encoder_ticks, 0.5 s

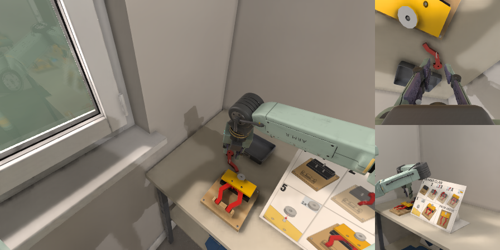R joints 52 108 -89 122 -89 72 62, 696 95 84, 29 8 -95, -19 98 2, 33. Torso joints 610. Base. Camera 232 40 570, 68 36 -64, 47 -89 0
2636,3277,1040,3432,1041,2867,2750,33,610,0,0,2048

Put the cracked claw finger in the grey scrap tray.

2634,3272,1042,3428,1041,2875,2026,33,610,0,0,2048
